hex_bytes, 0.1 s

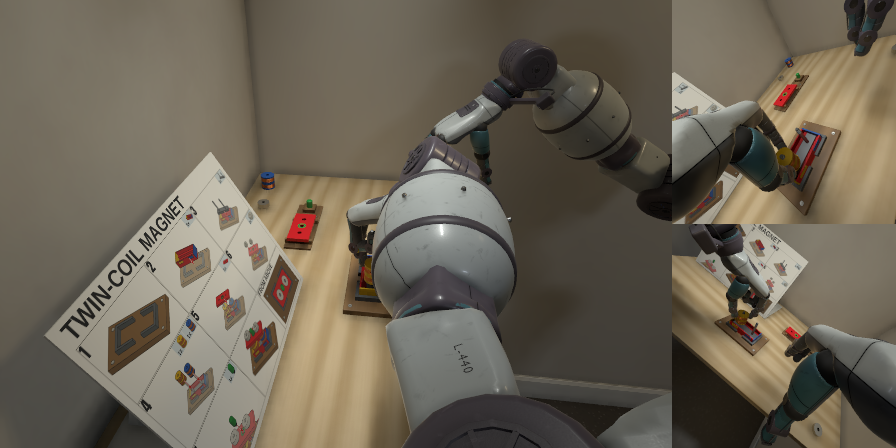R 240 417 828, 0 100 0, -100 0 -7, 119, tips 21 -14 152, 30 130 154, 6 130 155. L 71 494 643, 1 100 0, 74 -1 -67, 16, tips 22 -33 153, 23 -83 155, 9 -56 78. Base. Camera 570, 0 54 84, 100 0 0

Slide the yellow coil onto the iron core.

800800800800800800000800800800800800800800800800806805824800800800FFF800800800800800800800800800800800800
